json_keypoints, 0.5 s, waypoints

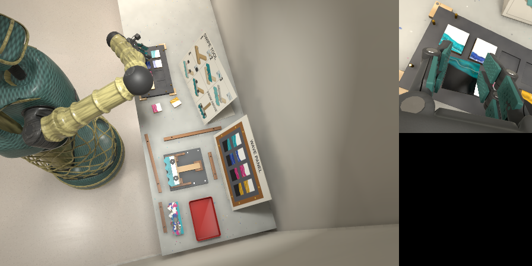R 587 228 95, 59 8 -80, 12 -99 0, 49. Base. Camera 552 -790 1601, 14 30 -94, 97 -24 7
{"arm": {"points": [515.5, 218.7, 191.3, 582.5, 262.2, 95.4, 591.1, 193.9, 95.2]}, "base": [0.0, 0.0, 0.000]}

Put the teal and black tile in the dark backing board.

{"arm": {"points": [518.3, 265.7, 158.0, 591.3, 294.5, 62.3, 590.2, 234.5, 62.3]}}
